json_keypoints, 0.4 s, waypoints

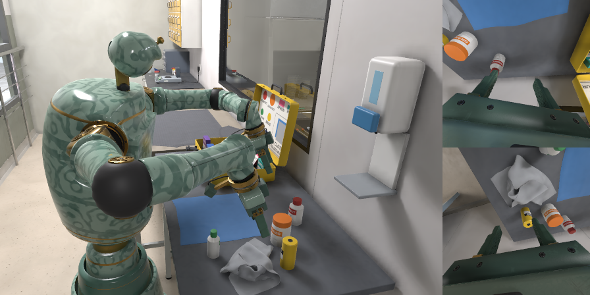R 484 -276 184, 35 8 -94, -21 98 0, 64. L 561 75 181, 41 -6 -91, 16 99 1, 75. Base. Camera 369 -950 663, 2 92 -38, 100 -1 3
{"right": {"points": [442.9, -285.7, 296.3, 493.2, -317.7, 183.9, 475.7, -235.1, 184.3]}, "left": {"points": [511.2, 82.3, 289.9, 568.0, 122.1, 181.1, 553.2, 28.3, 180.5]}, "base": [0.0, 0.0, 0.000]}

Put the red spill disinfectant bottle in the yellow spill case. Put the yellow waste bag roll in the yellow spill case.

{"right": {"points": [442.6, -284.4, 296.6, 492.9, -316.6, 184.3, 475.4, -234.0, 184.5]}, "left": {"points": [510.8, 83.3, 289.9, 567.7, 122.9, 181.0, 552.9, 29.2, 180.6]}, "base": [3.0, -63.1, -0.123]}
